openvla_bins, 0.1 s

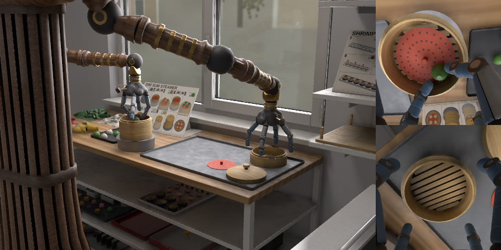R 375 97 1990, 1 97 25, -88 -11 47, 185, tips 0 -102 179, 103 0 179, 0 103 179, -103 0 179. L -271 -50 2260, 0 98 21, -100 0 2, 39, tips 0 29 179, 144 0 159, 0 -29 179, -139 0 164. Base. Camera 670, 0 -97 -25

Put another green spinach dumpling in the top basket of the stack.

128 128 128 128 128 128 242 128 128 128 128 128 128 128 128 128 128 128 128 127 112 128 129 122 127 51 128 128 128 129 128 127 128 128 128 128 128 128 128 128 128
